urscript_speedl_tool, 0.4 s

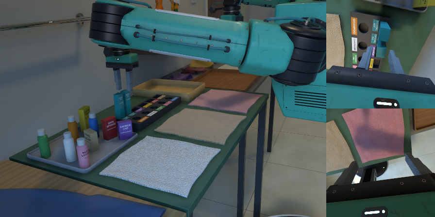R 269 185 1269, 0 100 0, 57 0 82, 110. L -157 286 1072, 0 100 0, -87 0 48, 37. Base. Camera 1173, -2 33 94, 100 6 0

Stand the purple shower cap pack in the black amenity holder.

speedl(in_tool([0.000, 0.000, 0.000, 0.00, 0.00, 0.00]), a=5) # right
rq_move(0) # right
speedl(in_tool([0.128, -0.082, -0.062, -0.01, 0.00, 0.58]), a=5) # left
rq_move(168) # left
set_base([0.000, 0.000, 0.000])
